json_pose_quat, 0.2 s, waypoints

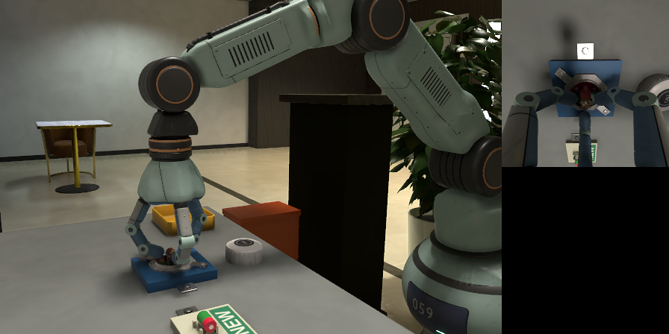R 568 -39 28, 0 -1 -100, -87 50 0, 28, tips 0 -22 133, 19 11 133, -20 11 133. Camera 743 546 270, -45 -87 -17, -89 46 0
{"arm": {"position": [0.568, -0.039, 0.028], "rotation": [0.003, 0.502, -0.865, 0.002], "gripper": 0.028, "thumb": [0.000, -0.022, 0.133], "index": [0.019, 0.011, 0.133], "middle": [-0.020, 0.011, 0.133]}}

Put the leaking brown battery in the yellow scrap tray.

{"arm": {"position": [0.568, -0.039, 0.022], "index": [0.020, 0.011, 0.133], "middle": [-0.019, 0.010, 0.133]}}
